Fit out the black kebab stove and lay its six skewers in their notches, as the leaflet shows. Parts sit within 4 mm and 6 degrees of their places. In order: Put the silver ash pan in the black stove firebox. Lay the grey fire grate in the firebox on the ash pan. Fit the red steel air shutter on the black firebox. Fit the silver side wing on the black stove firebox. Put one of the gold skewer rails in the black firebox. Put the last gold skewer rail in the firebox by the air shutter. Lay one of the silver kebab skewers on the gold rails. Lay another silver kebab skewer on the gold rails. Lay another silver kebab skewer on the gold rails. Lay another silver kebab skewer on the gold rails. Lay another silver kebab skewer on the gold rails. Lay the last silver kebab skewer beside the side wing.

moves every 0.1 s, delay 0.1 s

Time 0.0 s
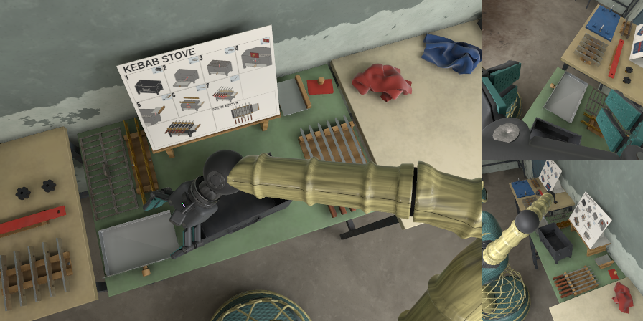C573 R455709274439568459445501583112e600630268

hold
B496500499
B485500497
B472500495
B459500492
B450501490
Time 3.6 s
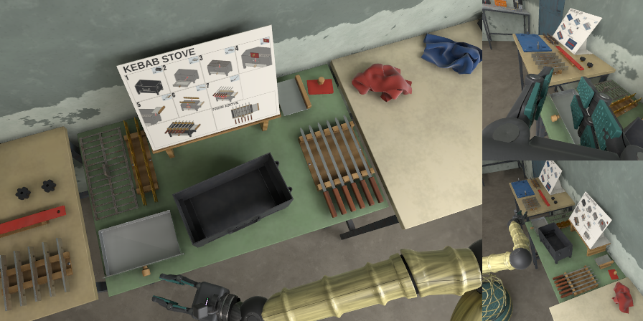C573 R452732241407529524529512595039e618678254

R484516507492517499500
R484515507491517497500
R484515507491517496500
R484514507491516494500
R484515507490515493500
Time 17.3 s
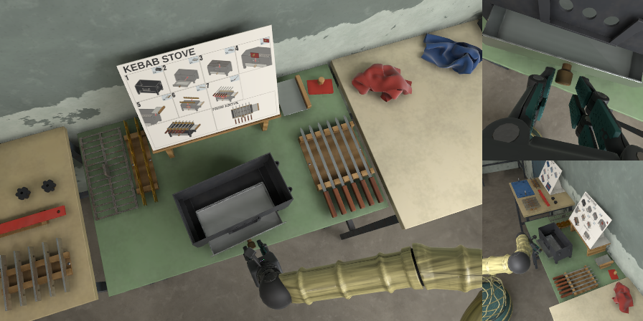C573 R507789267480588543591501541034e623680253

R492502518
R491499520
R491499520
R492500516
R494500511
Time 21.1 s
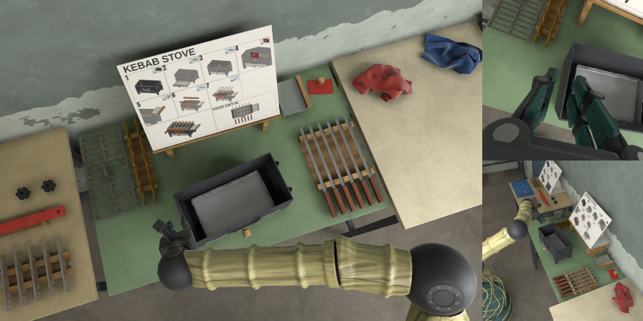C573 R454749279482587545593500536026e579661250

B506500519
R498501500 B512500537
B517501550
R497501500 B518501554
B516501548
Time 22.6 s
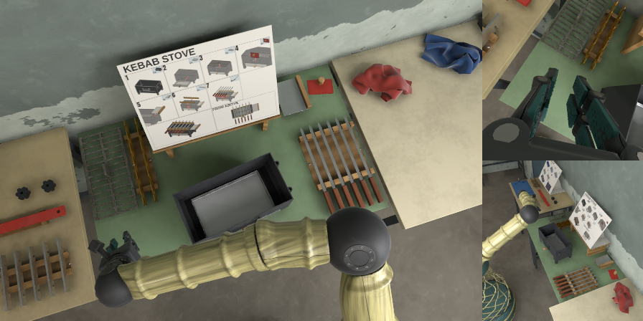C573 R418749268474587541584500554026e547661265

R480515531500504500500
R476517538501504500500
R474518542501505501500
R473519543501505501500
R473519543501505501500
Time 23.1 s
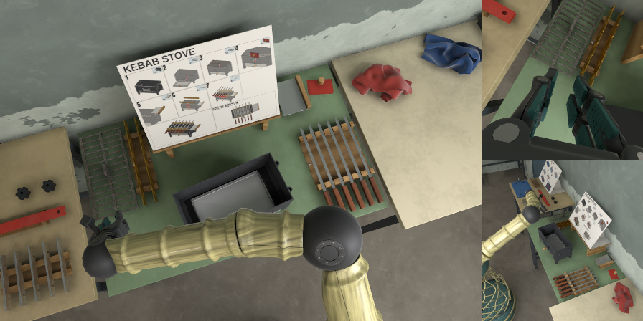C573 R406758288477587543588500547026e533673268

R474519542501505501500
R474519542502505501500
R473519542502505500500
R473520542502505501500
R475522541502505501500
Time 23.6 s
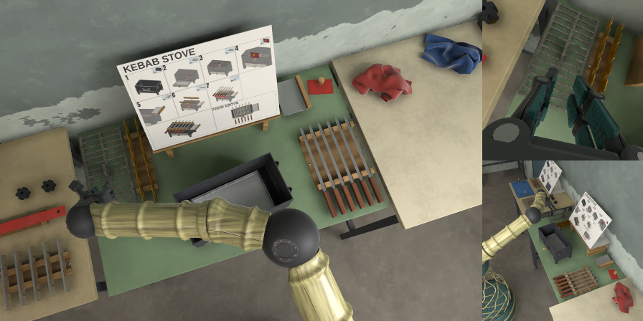C573 R393768309481587545592500539026e519685268

R478525539501505501500
R481527534501505501500
R487525525502503501500
R494518515
R498509507
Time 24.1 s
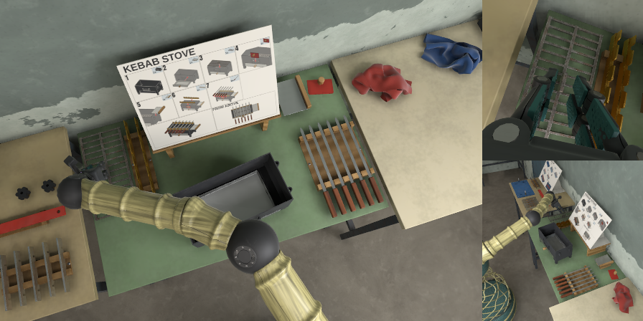C573 R382782328485587547595500531026e503705265

hold
hold
hold
hold
hold
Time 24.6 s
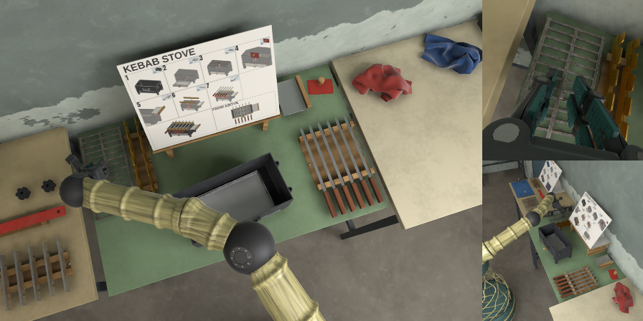C573 R382784330484586548595500531026e502707265

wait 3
R501509503499501500500
R502518507
R500522510499501500500
R498520511
R497518509
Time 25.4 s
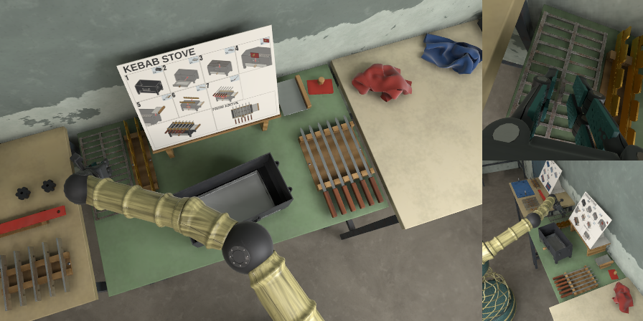C573 R382791333485587547596501529026e501712265

R498515508
R499509505
hold
hold
hold
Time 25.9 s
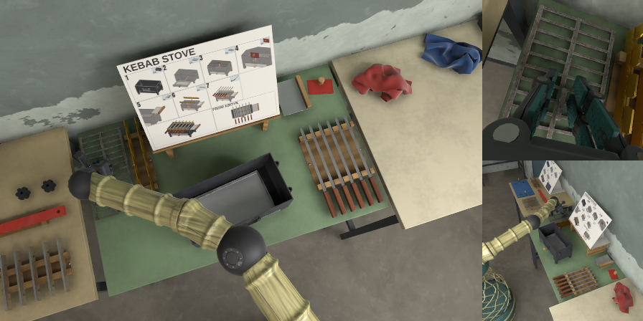C573 R381797336485587547596501529026e498719264

R500500500500500500474
hold
hold
hold
hold
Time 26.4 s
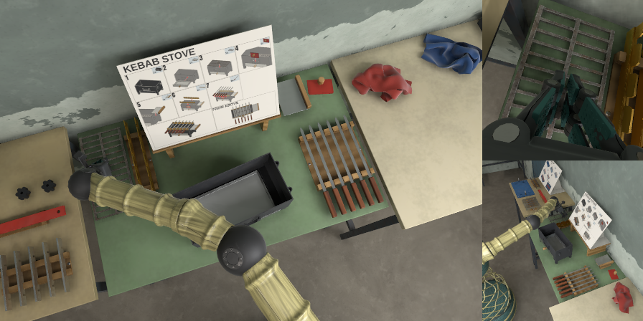C573 R381797336485587547596501529008e498718264

hold
R500487499
R500474499
R504458497500498500500
R508448493500496500500
R515446490500493501500
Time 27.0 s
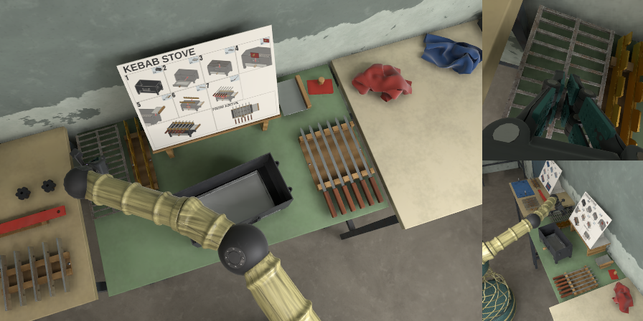C573 R382786335484587547595500531008e503709266

R520449486499490500500
R525454483499487500500
R527457480499485500500
R531460479500483500500
R534463479500482500500
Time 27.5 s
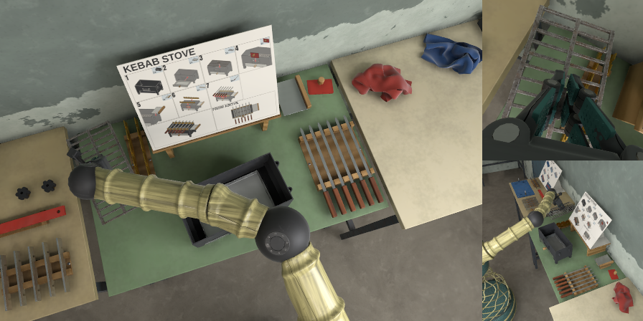C573 R392763328474587543587501550008e522692272

R535468479499482499500
R535472479499482499500
R534476480499482500500
R536479482499482500500
R537483483499482500500
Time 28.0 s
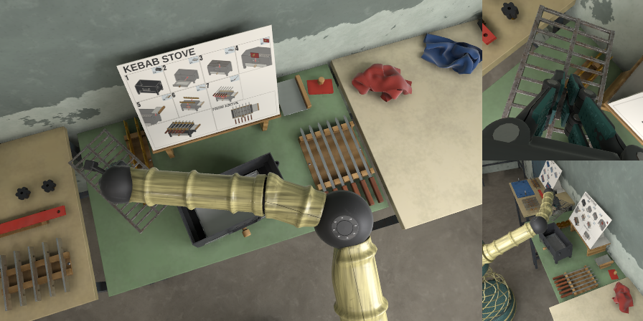C573 R410747317461586532564500577008e551682278

R537487485499482500500
R537490486499481500500
R538494488500481500500
R539497489500482500500
R540500490499482499500
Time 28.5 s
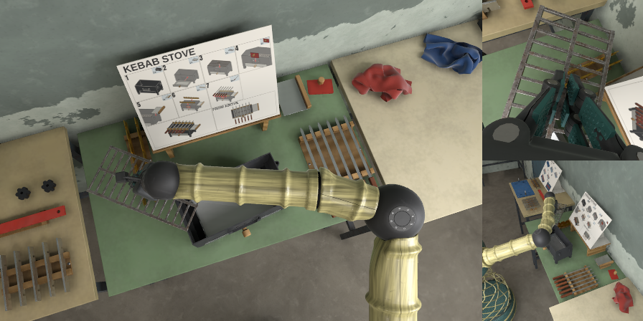C573 R431742309452586517533500594008e577686281

R540503492499482499500
R540505493499481500500
R541505493499481500500
R542505493500482500500
R541503492500482500500
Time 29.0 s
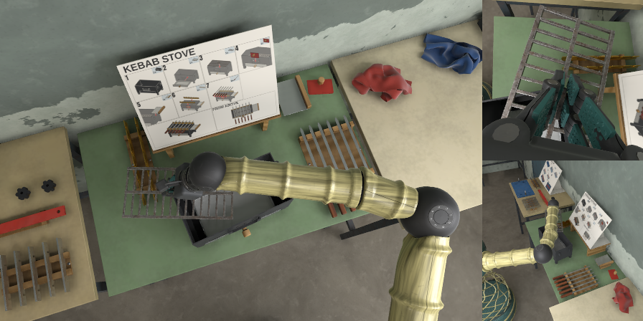C573 R453745305450587499499500600008e600696282

R541501491499482500500
R539499492499482500500
R537498492500484500500
R528497493500488500500
R519497495500491500500
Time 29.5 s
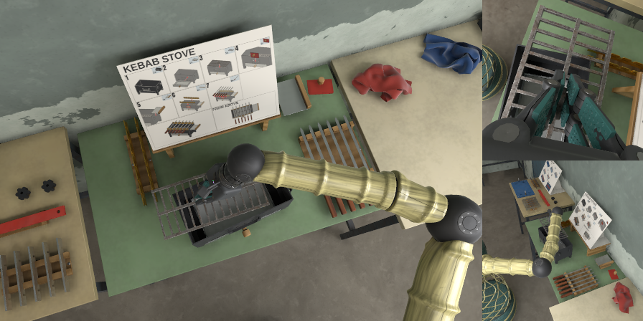C573 R474746301452586483466500594008e618705279

R509497497
R503497498
hold
hold
R510500504500500499500
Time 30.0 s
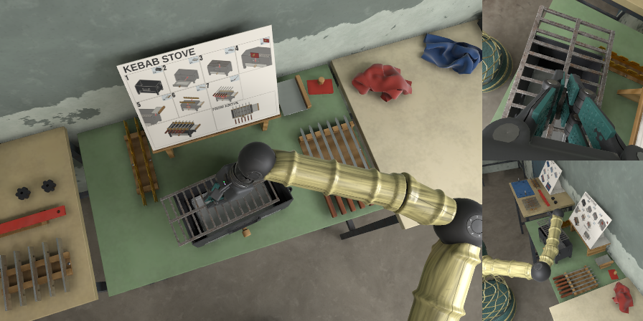C573 R480746300454586480459500591008e621706278

R521504509
R522508509500500499500
R516514506
R507523503
R502530500
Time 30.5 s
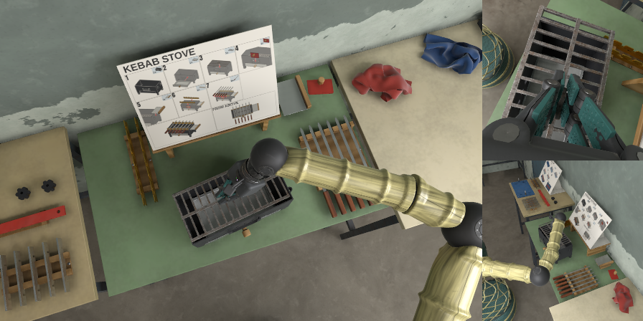C573 R488751304455587479459500591008e627709276

R502532500
R502532500e501516502
R501529499
R500525499
R500519499
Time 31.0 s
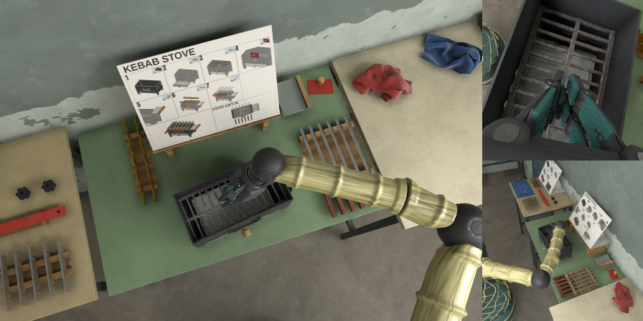C573 R489769304455587479459500591008e628716277

R500514499
R500505499
R501499499
hold
hold
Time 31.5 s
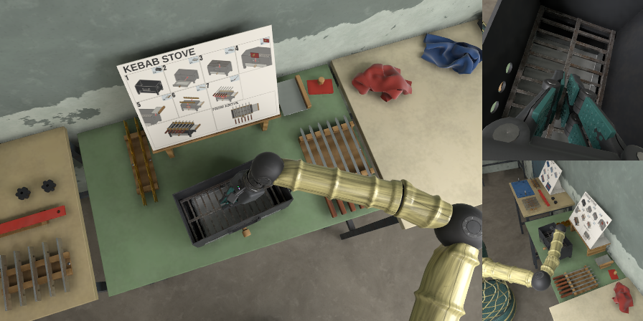C573 R489776304455587480459500591008e628719277

R499500499500500500518
hold
hold
hold
hold
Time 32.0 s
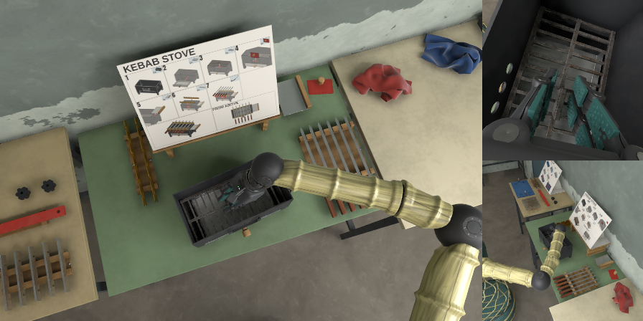C573 R488776304455587479459500591026e628719277

hold
R505490502500500500516
R511479505
R515470507
R516466507
R517466507
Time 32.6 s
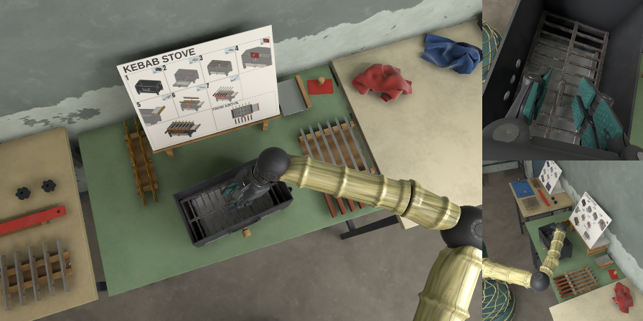C573 R494767306455587480459500591042e633715274

R517467509500501499500
R520471515500504499500
R524476522500508500500
R528484530499513500500
R531491537499517499500
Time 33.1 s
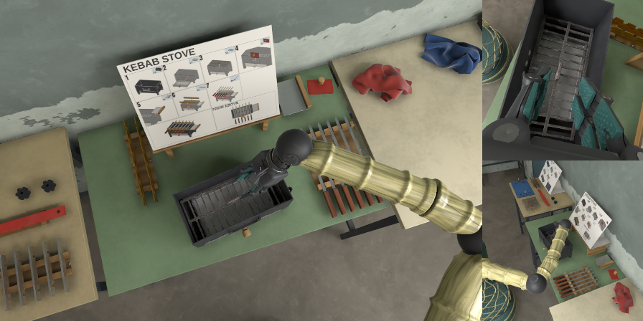C573 R505751315453587484467500594042e640711269

R530497539500519499500e517504490
R530500539501520500500
R531504540501519499500
R531505542500519499500
R530507543500519499500
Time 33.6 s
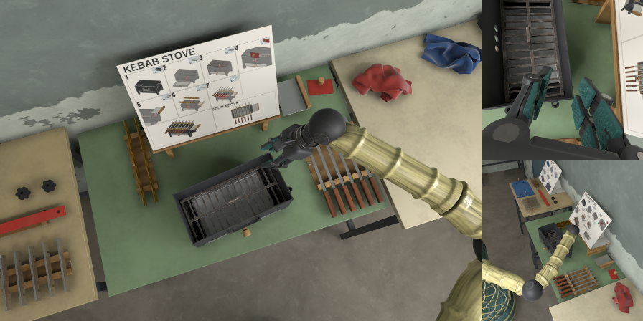C573 R523751337451587500502501600042e648712265

R530508542501518499500
R531510542501518499500
R531512543501518499500
R530513543501517500500
R529515543501517499500
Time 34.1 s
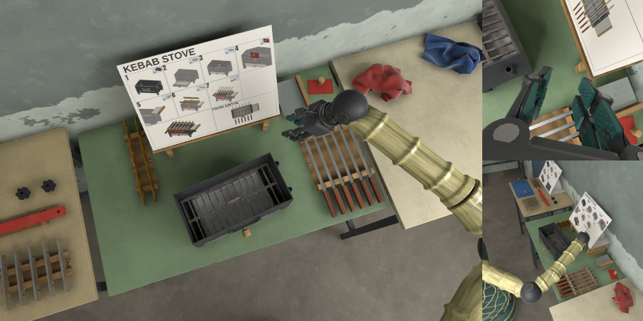C573 R539755358454588515533501595042e649713264

R529515543501518499500e495507505
R529516543501518499500e493506506
R528517543501518499500e491502506
R527517543501519499500e488502508
R526518542501519499500e485504511
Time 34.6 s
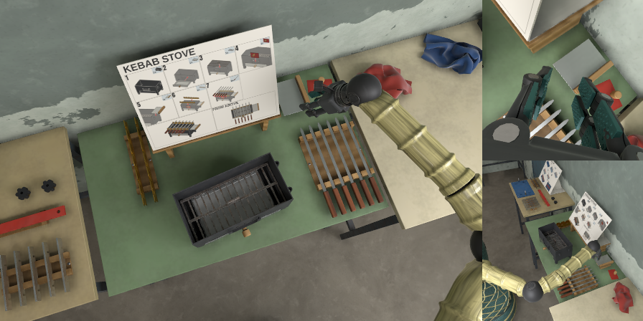C573 R557765384463588529564501577042e644716268

R525518541501519499500
R524520541501520499500
R522521540501519499500
R519524539501518499500
R515526536501516499500
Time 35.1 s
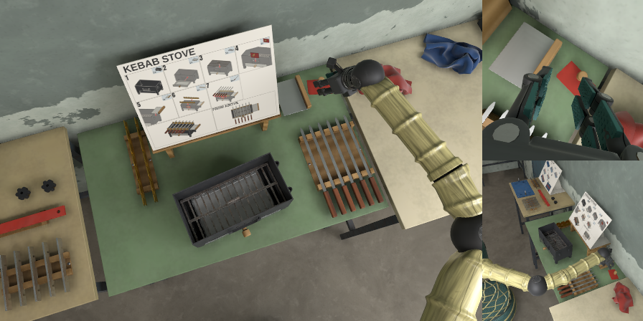C573 R571776407476588540587501550042e632719275

R507524526502510499500
R500519515502504499500
R498510506501502499500
hold
R497499499
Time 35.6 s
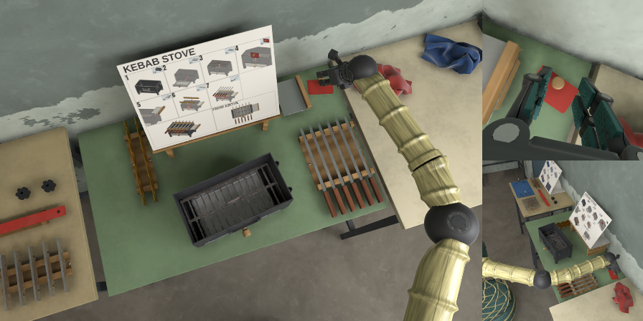C573 R574786417482588543592501538042e624722279

hold
hold
hold
R497507504500499500500
R494514509
